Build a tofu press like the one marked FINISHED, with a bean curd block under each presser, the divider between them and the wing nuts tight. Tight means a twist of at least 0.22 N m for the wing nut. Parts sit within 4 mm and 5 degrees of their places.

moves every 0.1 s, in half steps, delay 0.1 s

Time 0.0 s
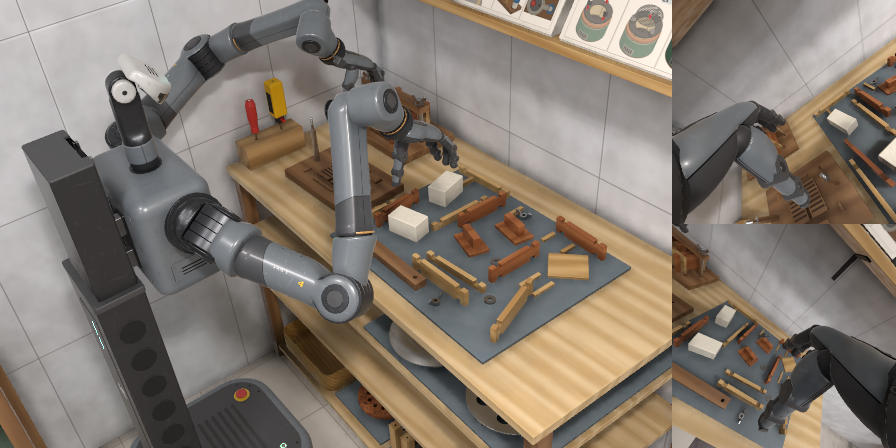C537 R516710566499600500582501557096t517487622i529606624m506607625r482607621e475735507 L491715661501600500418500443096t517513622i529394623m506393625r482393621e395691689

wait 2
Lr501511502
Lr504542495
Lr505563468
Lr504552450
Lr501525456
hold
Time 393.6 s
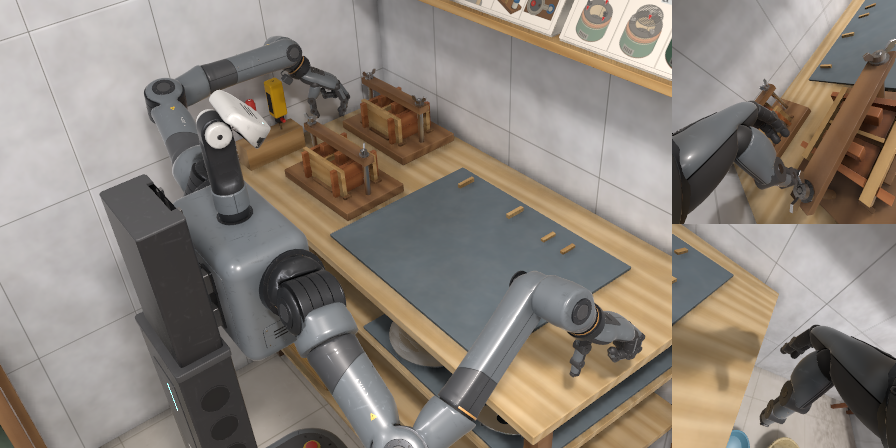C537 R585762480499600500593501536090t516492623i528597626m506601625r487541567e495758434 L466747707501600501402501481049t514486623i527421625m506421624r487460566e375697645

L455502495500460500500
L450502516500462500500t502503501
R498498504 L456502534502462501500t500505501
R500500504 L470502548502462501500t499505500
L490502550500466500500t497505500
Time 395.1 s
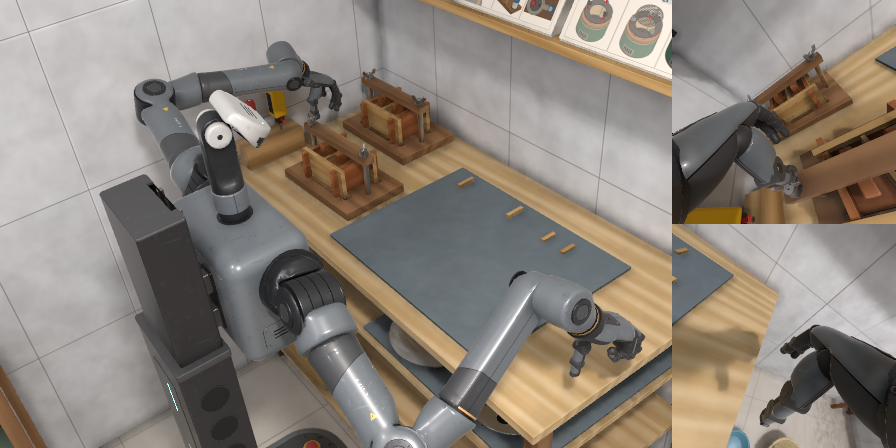C537 R585762480499600500593501536090t516492623i528597626m506601625r487541567e494758434 L464748710500600503428502431044t515481623i527421625m506421624r487460566e371695642

L454502503t502504500
R500498504 L459502522t500505500
L472502536t498505500
L491500544t497505500
L511500543t496503500
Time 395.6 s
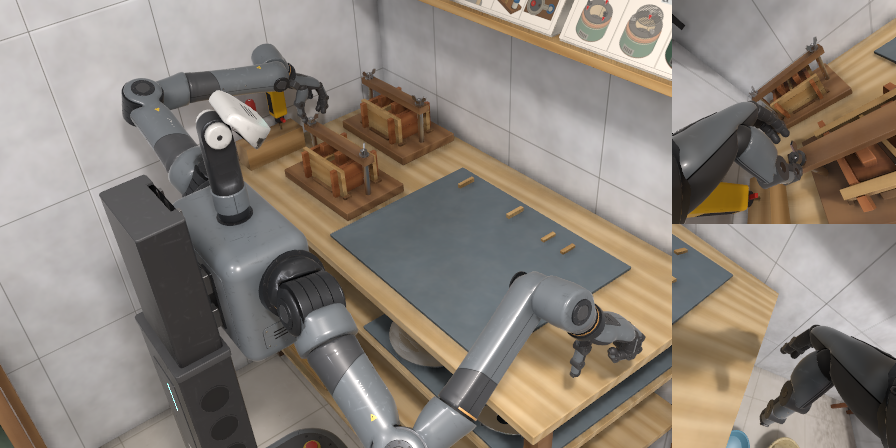C537 R585762480499600501593501536090t516492623i528597626m506601625r487541567e495757434 L454748711500600502428501431048t521485623i527421625m506421624r487460566e366692638

L528500533500500500500
L541500517t497498500
R499500497 L545500497t498496501
L541500480t499495501
L529500466t501493501
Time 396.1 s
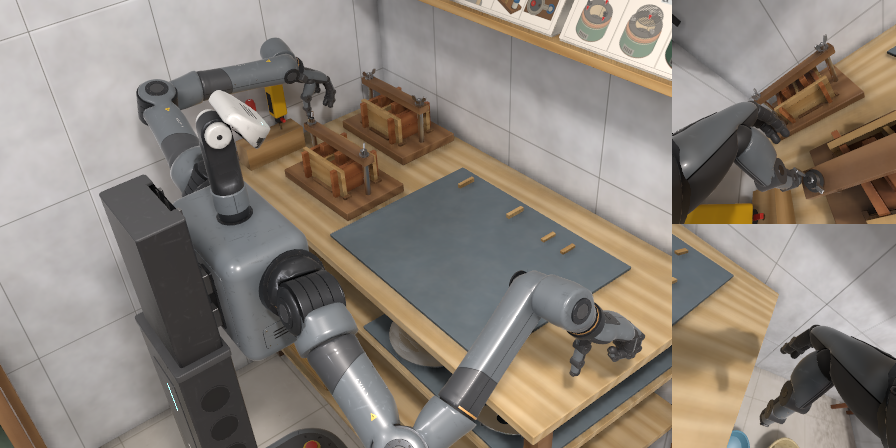C537 R585762480499600500593501536090t516492623i528597626m506601625r487541567e495758434 L461748718499600502428501430053t515491623i527421625m506421624r487460566e373697644

L512500455t504494500
L492502456t505496500
L476502462t506499500
L462502478t504502500
L455500499t502504500
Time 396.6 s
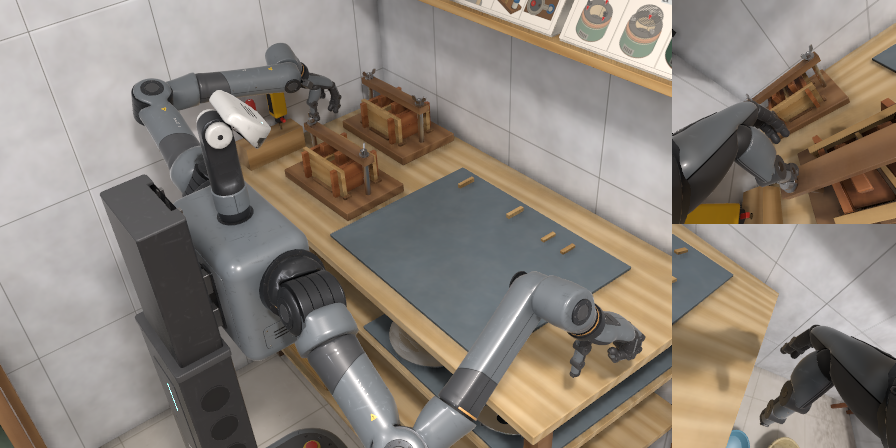C537 R585762480499600501593501536090t516492623i528597626m506601625r487541567e494758434 L463748708500600502428501431043t517480624i527421625m506421624r487460566e369694641

R499498502 L458500518t500505500
R501500503 L467502534t499506500
L485502542t497505500
R499500502 L506502543t496504500
L524500536
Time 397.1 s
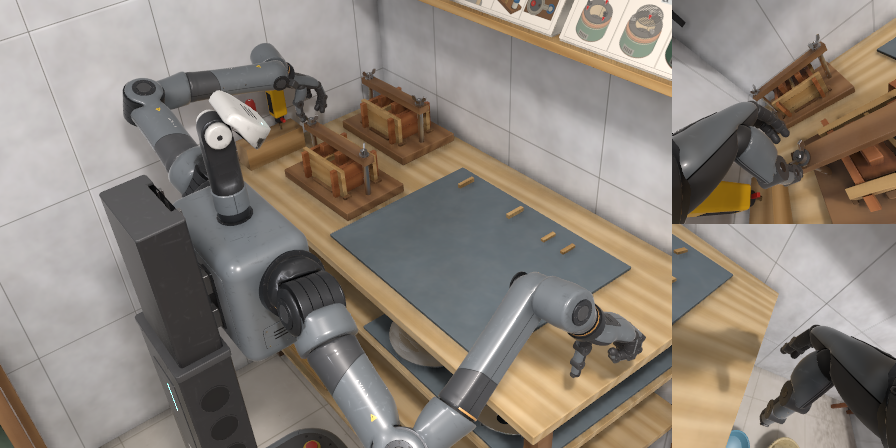C537 R585762480499600501593501536090t516492623i528597626m506601625r487541567e495758434 L454748713500600502428501430050t520487624i527421625m506421624r487460566e367693639

L538500522t497499500
R501500498 L547500502t498496500
L544500483t499495500
L530500469t501494500
L515500457t504494500
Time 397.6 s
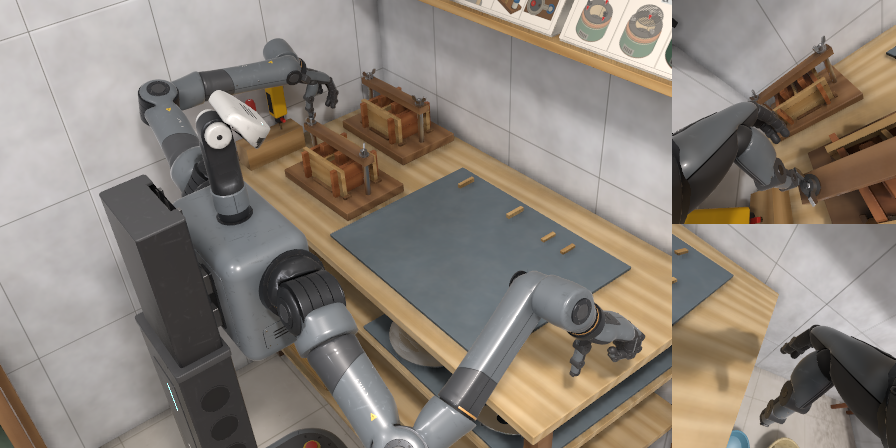C537 R585762480499600500593501536090t516492623i528597626m506601625r487541567e495758434 L462748717499600502428501430052t513490623i527421625m506421624r487460566e373697644

L499500454t505496500
L480500459t506499500
L466502473
L455502493t502504500
L458502513t500505501
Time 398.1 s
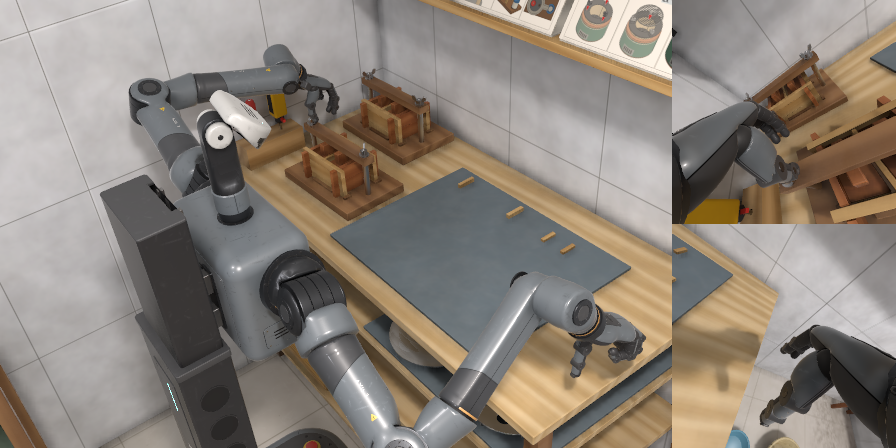C537 R586762480499600501593501536090t516492623i528597626m506601625r487541567e495758434 L461748707500600502428501431043t518480623i527421625m506421624r487460566e368693640

R498500504 L464502531t499506501
L481500542
L499500545t497503500
L521502534t497501500
L536500519t496499499
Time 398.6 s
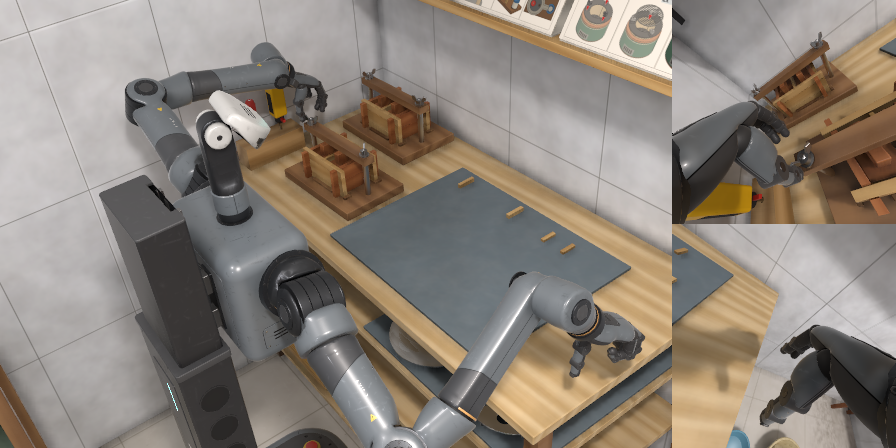C537 R585762480499600501593501536090t516492623i528597626m506601625r487541567e495758434 L454748715500600502428501430051t519488624i527421625m506421624r487460566e368693640

R501500498 L534500507t497497499
L521500502t499495500
Lt501493500
Lt502492500
Lt503491500
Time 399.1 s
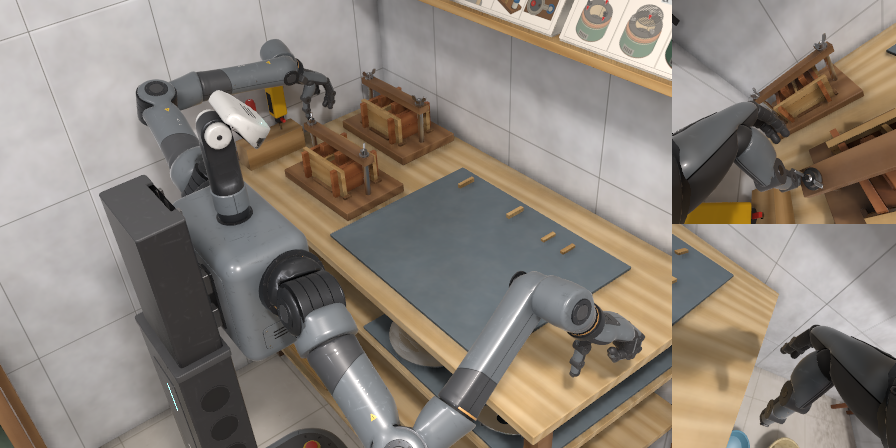C537 R585762480499600501593501536090t516492623i528597626m506601625r487541567e495758434 L459749718499600502428501430054t514491623i527421625m506421624r487460566e372696644

Lt503490500
Lt503490500
Lt503491500
Lt504492500
hold
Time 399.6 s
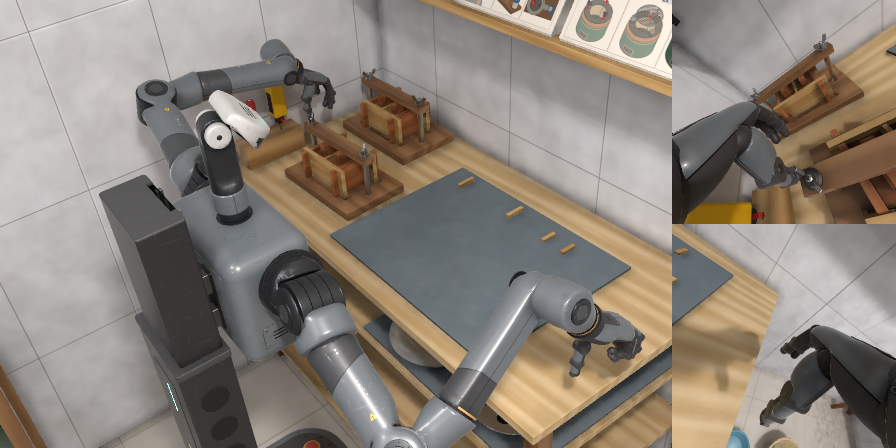C537 R585762480499600501593501536090t516492623i528597626m506601625r487541567e495758434 L459749718499600502428501431049t515486624i527421625m506421624r487460566e372696644

hold
Lt503494499
hold
L503498497t503495499
L503492497
